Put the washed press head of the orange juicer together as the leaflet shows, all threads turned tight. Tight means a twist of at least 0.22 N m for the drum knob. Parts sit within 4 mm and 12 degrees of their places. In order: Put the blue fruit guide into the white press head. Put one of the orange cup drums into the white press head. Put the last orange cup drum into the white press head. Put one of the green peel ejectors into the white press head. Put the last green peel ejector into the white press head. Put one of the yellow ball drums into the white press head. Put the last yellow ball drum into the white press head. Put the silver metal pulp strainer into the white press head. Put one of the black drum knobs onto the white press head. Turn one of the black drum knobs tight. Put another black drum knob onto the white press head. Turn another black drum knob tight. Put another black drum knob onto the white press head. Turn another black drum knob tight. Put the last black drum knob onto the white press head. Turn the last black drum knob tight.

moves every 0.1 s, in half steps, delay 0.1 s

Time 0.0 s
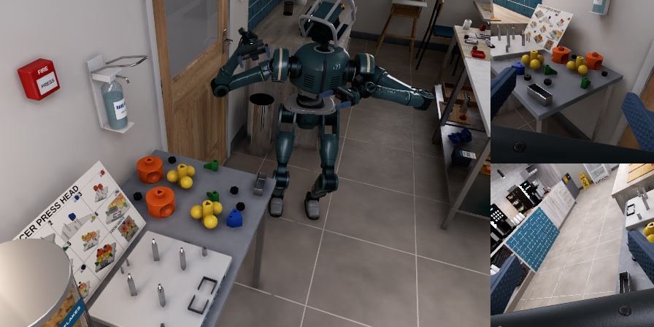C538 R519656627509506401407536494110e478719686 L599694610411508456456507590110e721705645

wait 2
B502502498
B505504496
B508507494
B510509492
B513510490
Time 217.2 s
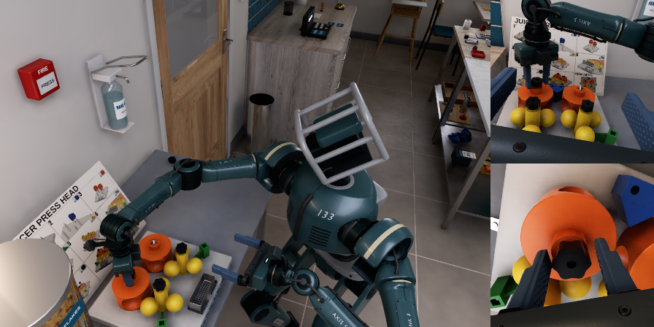C538 R427735411500600500455500589046e463690476 L496694403410508543544507590110e598705328

R500500500500378497500
R500500500498378496500
R500498500498380496500
R500500500500380497500
R500500500500378497500
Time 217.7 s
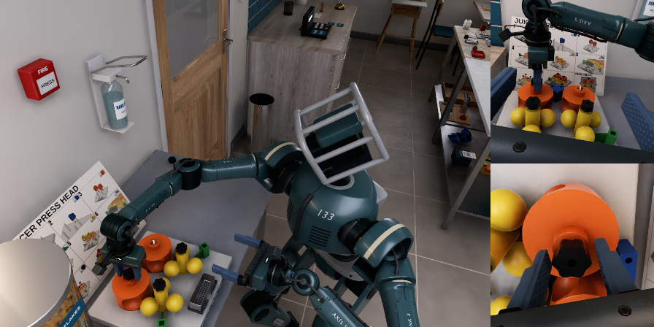C538 R427735411500600500400500499046e463690476 L496694403410508543544507590110e598705328

R500500500500380497500
R499500501501380496500
R500500500501380496500
R500500500498378496500
R500500500498378496500
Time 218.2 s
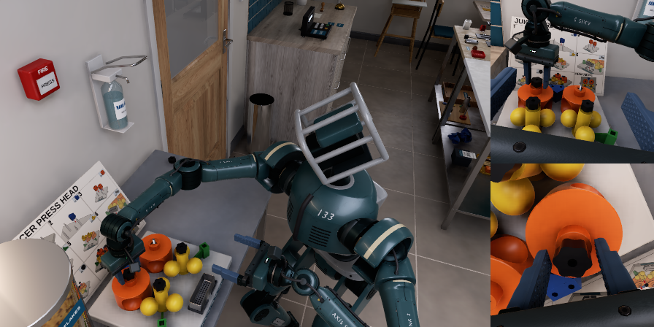C538 R427735411500600500457500410046e463690477 L496694403410508543544507590110e598705328

R500500500500380497500
R500500500500380497500
R500498500500378497500
R500500500501380496500
R500500500500406497460
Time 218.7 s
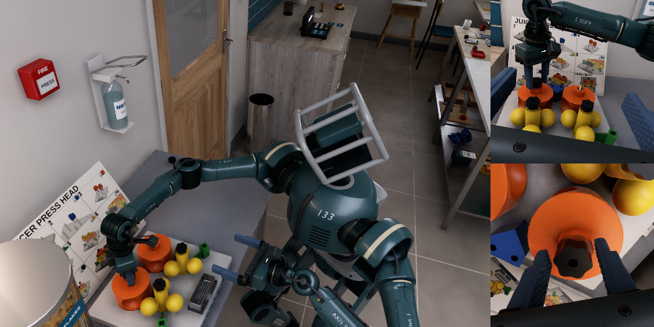C538 R427735411500600500562500422046e463690476 L496694403410508543544507590110e598705328

R500500500501452499460
R500500500500488500460
R499500501500500500465
hold
hold
R499500501501528501500
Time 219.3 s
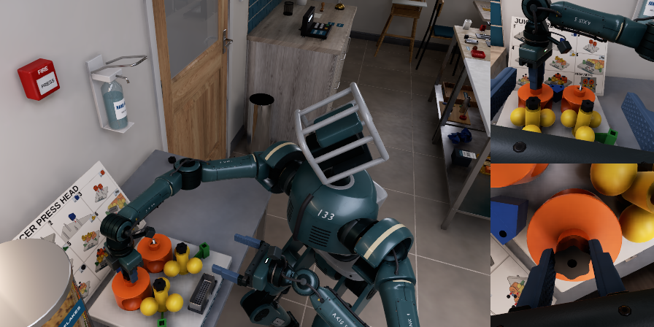C538 R427735411500600500577500437034e463690476 L496694403410508543544507590110e598705328

R499500501500574503500
R499500501502608504500
R499500501502620504500
R499500501502622507500
R499500501504620507500
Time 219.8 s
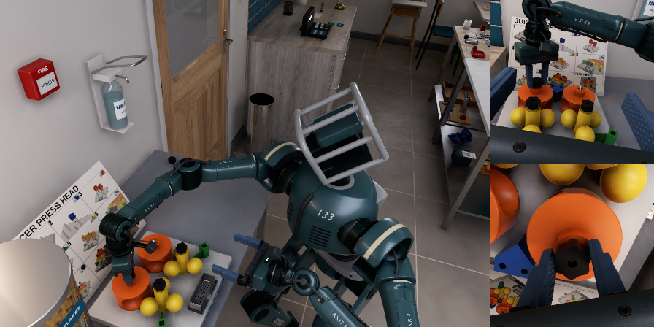C538 R427735411501600499497499400034e463690477 L496694403410508543544507590110e598705328

R499500501503620506500
R499500501504622504500
R499500501503622503500
R499500501503620503500
R499500501503620503500
